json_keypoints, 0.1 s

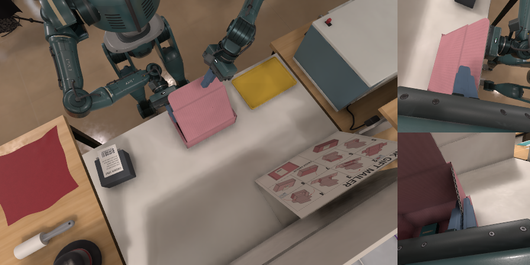R 499 -37 985, 98 -4 -18, -5 -100 -5, 2. L 493 100 1126, 0 -54 -84, -100 -2 1, 0. Base. Camera 845 -88 1826, -29 11 -95, 48 87 -4
{"right": {"points": [381.0, -32.5, 1006.6, 499.5, -25.7, 985.7, 498.5, -47.8, 984.6]}, "left": {"points": [492.3, 164.9, 1226.2, 482.7, 99.4, 1125.6, 502.7, 99.7, 1125.5]}, "base": [0.0, 0.0, 0.000]}

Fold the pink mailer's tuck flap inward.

{"right": {"points": [381.2, -32.6, 1006.4, 499.5, -26.5, 984.9, 498.6, -46.9, 983.8]}, "left": {"points": [493.2, 160.6, 1224.6, 483.5, 94.7, 1124.3, 503.7, 94.9, 1124.2]}}
